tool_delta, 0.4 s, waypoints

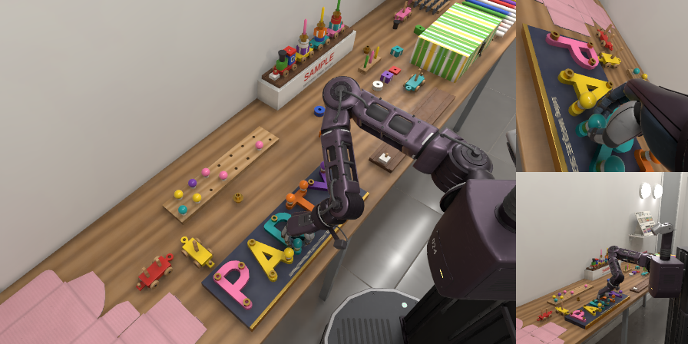R 97 920 479, -1 100 0, -100 -1 10, 18, tips 12 22 104, 19 52 105, 5 53 105, -9 36 47, -18 35 43. Base. Camera 994, 0 79 61, 100 1 0

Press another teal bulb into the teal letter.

R500501496500500500486t501511498i500496499m499494498r500500500l501500500 B500500500
